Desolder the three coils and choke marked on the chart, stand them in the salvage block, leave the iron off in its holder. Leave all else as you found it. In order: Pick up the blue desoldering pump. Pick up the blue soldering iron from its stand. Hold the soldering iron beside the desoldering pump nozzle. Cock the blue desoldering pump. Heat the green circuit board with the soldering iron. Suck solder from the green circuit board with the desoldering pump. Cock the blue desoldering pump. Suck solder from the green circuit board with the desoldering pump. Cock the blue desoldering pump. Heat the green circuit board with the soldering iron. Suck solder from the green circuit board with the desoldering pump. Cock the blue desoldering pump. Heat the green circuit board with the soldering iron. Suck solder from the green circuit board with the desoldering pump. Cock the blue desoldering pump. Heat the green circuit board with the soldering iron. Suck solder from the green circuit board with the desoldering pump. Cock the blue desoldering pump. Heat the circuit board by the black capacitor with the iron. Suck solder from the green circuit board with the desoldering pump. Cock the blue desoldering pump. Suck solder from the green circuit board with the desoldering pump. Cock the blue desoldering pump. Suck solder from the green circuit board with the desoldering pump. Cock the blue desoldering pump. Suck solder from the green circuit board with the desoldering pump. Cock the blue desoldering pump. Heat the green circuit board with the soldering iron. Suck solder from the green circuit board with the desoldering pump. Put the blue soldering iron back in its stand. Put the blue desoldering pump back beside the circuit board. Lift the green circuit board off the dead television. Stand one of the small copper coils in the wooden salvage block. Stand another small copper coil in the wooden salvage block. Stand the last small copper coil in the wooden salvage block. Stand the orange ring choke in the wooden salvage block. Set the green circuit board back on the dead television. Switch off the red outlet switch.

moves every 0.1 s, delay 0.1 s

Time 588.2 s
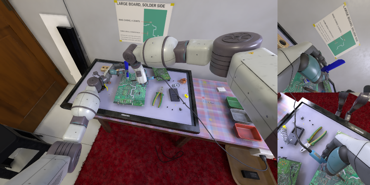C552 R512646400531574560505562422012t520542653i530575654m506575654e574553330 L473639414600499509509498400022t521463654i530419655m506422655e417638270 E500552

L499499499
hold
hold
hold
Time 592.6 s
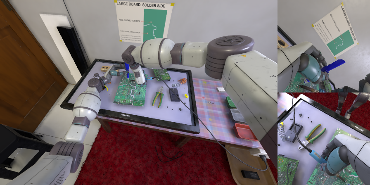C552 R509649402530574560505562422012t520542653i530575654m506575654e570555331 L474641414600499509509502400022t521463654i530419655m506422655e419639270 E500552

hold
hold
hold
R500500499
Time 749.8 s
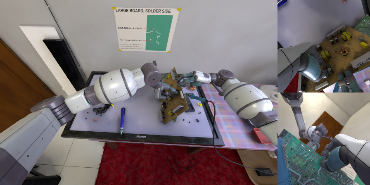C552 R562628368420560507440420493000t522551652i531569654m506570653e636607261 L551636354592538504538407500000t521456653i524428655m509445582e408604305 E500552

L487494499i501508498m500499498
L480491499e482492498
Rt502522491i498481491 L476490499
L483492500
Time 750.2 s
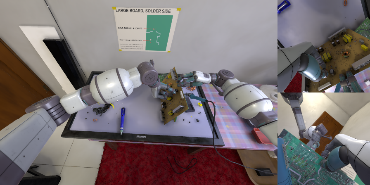C552 R562628368420560507440420493000t522551652i531569654m506570653e636607261 L544634353592538504538408500000t521456654i524427655m509444579e402602304 E500552

L493498500
hold
hold
hold
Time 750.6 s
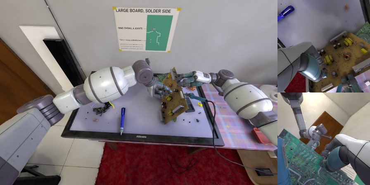C552 R562628368420560507440420493000t522551652i532569654m506569653e636607261 L542633353592538504538407500000t521456654i524427655m509444579e400602304 E500552

L488494499
L479491500501501501500
L478495505504506501500
L487503511508513500500
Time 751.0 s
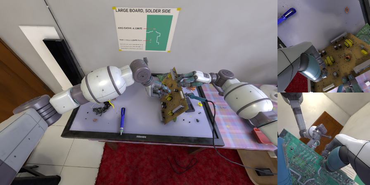C552 R562628368420560507440420493000t522551652i532569654m506569653e636607260 L537631353592538503538408500000t521456654i524427655m509444579e397600303 E500552

L491508515510516500500
L491509516511516501500e494491502
L489508515512516501500e493491502
L488507515512516501500e493492502
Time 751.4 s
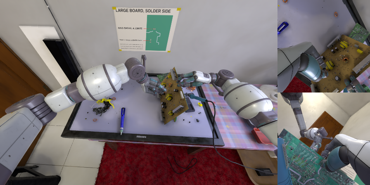C552 R562628368420560507440420493000t522551652i532569654m506569653e636607260 L533633358591540490537409481000t521456654i524427655m509444579e394598303 E500552

L486508516512516501500e494494501
L486507516512516501500e494494500
L485509516512515501500e494494500
L485508515512515501500
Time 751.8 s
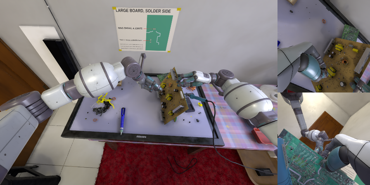C552 R562628368420560507440420493000t522551652i532569654m506569653e636607260 L527637364586544475530416456000t521456654i524427655m509444579e391594303 E500552

L483508516512515502500
L481507517512515502500
L480508516512515502500
L479508516512515502500
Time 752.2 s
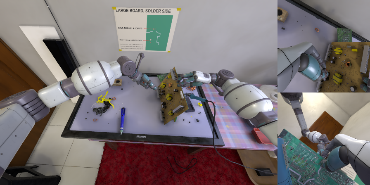C552 R562628368420560507440420493000t522551652i532569654m506569653e636607261 L519641370578551464521425437000t521456654i524427655m509444579e388592303 E500552

L479508516513515502500
L478508517513515502500
L476508517513515503500
L475507518513515503500e493492500
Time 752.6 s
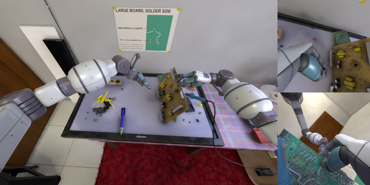C552 R562628368420560507440420493000t522551652i532569654m506569653e636607261 L510645377568560458507438422000t521456654i524427655m509444579e386591303 E500552

L474507518513514503500e492491500
L473507518513514504500
L472507517513514504500
L472507518513514504500
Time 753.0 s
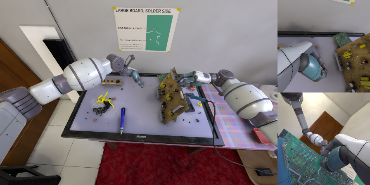C552 R562628368420560507440420493000t522551652i532569654m506569653e636607261 L499648384555571457492453412000t521456654i524427655m509444579e383588303 E500552

L471507518513514504500
L469506519513514505500
L468506519513514505500
L467505519513514506500
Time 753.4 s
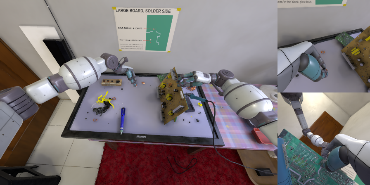C552 R562628368420560507440420493000t522551652i532569654m506569653e636607261 L488651390544580460479466408000t521456654i524427655m509444579e382587302 E500552

L466505519513514506500e493492499
L466504519513514506500
L464504519513513507500
L463504519513513507500
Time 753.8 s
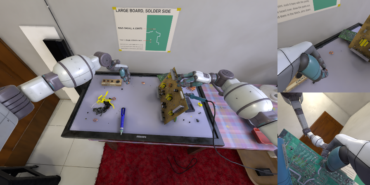C552 R562628368420560507440420493000t522551652i532569654m506569653e636607261 L472654400528591469460482410000t521456654i524427655m509444579e379584301 E500552

L462503520513513507500
L462503520513513508500
L462501519513513508500e493493499
L461500519513513509500
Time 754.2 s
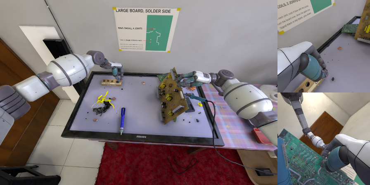C552 R562628368420560507440420493000t522551652i532569654m506570653e636607261 L458656407515597480447491415000t521456654i524427655m509444579e377583300 E500552

L461502519512512509500
L465506516511511509500
Ri497480491 L476511511508507506500
L488516505
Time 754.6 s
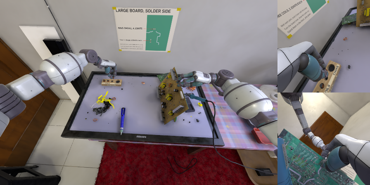C552 R562628368420560507440420493000t522551652i532569654m506570653e636607261 L441657416500600497433498426000t521456654i524427655m509444579e375582299 E500552

L496521502
L500521501500500500500
L500515500
hold
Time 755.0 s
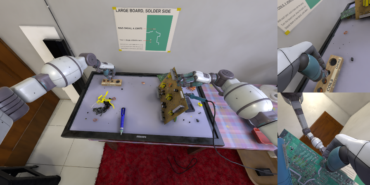C552 R562628367420560507440420493000t521551652i528569654m506570653e636607261 L439665417499600498432498427000t521456654i524427655m509444579e377586299 E500552

hold
hold
hold
L500502500e500497502
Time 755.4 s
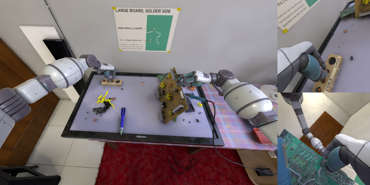C552 R562628368420560507440420493000t521551652i528569654m506569653e636607261 L439666417499600498432498427000t521456654i524427655m509444579e377586299 E500552

L499504501
L499505501
L500504500
L500503500
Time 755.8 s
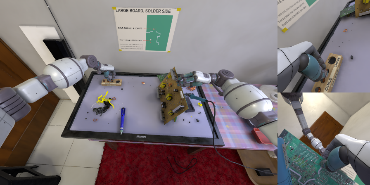C552 R562628368420560507440420493000t521551652i528569654m506569653e636607261 L439667417499600498432498427000t521456654i524427655m509444579e377585300 E500552

L500501500
hold
hold
hold
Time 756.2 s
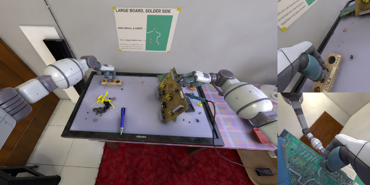C552 R562628368420560507440420493000t521551652i528569654m506569653e636607261 L439668417499600498432498427000t521456654i524427655m509444579e378586300 E500552

hold
hold
L500502500
L500503500
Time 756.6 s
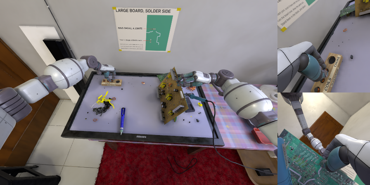C552 R562628368420560507440420493000t521551652i528569654m506569653e636607261 L439668417499600498432498427000t521456654i524427655m509444579e378586300 E500552

L500503499
hold
hold
hold
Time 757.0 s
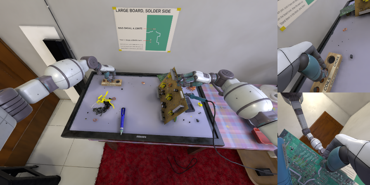C552 R562628368420560507440420493000t521551652i528569654m506569653e636607261 L439669417499600498432498427000t521456654i524427655m509444579e378586299 E500552

Lt500494499i501507498m500500499
Lt500498499i500502499m500500499
Lt500500499i500499500m500500501
Lt500501500m500500501
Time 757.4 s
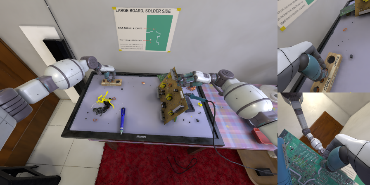C552 R562628368420560507440420493000t521551652i528569654m506569653e636607261 L439669417499600498432498427001t521457654i524427655m509444579e378586299 E500552

Li500499500
Lt500501500i500499500
Lt500503500i499497500
Lt500506500i499494500m500500502
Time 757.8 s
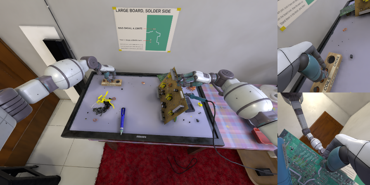C552 R562628368420560507440420493000t521551652i528569654m506569653e636607261 L439669417499600498432498427003t521458654i524425656m509444580e378586299 E500552

Lt500506500m500501508
Rt502522491i501481491 Li500496499m500500506
Lm500503506
Lm500502505
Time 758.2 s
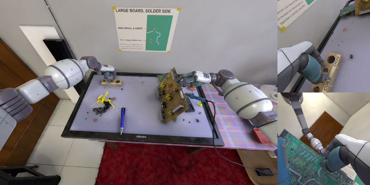C552 R562628368420560507440420493000t521551652i528569654m506569653e636607261 L439669417499600498432498427012t521464654i523420655m509445586e378586299 E500552

Lm500501504
Lm500500503
L500498500m500499502
L500495500
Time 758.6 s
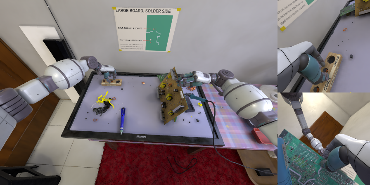C552 R562628368420560507440420493000t521551652i529569654m506569653e636607261 L439669417499600498432498427012t521465654i523419655m509447591e378586299 E500552

L500491500i500501500m500499501
L500486500
L500483500
L499487500
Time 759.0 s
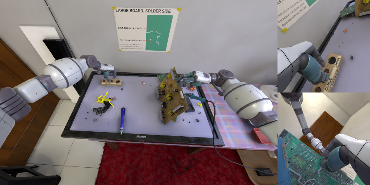C552 R562628368420560507440420493000t521551652i529569654m506569653e636607261 L439666417499600498432498427012t521465654i523419655m509446593e377585299 E500552

hold
hold
hold
L504494499t500503499i499496500
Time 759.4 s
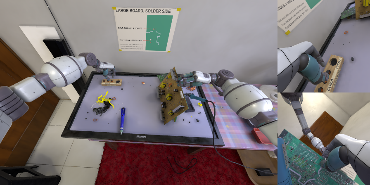C552 R562628368420560507440420493000t521551652i529569654m506569653e636607261 L439663417499600498432498427012t521465654i523419655m509446593e376584299 E500552

L510488498499500499500t501507500i499493500
L519488495496495496500t501509500i499491500
L527493492492490493500t500507500
L531496489489487491500e506500505
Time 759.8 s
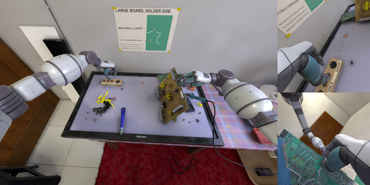C552 R562628368420560507440420493000t521551652i529569654m506569653e636607261 L444659416503600495435498424023t522472653i522411655m509446593e377583300 E500552

L532495489489486491500
L531494489489486491500
L532495488488486491500
L531494489488486492500
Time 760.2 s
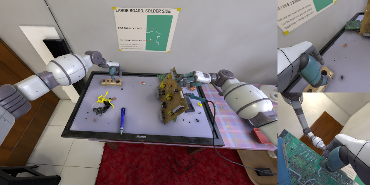C552 R562628368420560507440420493000t521551652i529569654m506569653e636607261 L456658411515597483449493415026t521475653i522410655m509446593e378584301 E500552

L530493489488486492500
L530493490489487492500e506501504
L529493490488486492500
L529493489488486493500
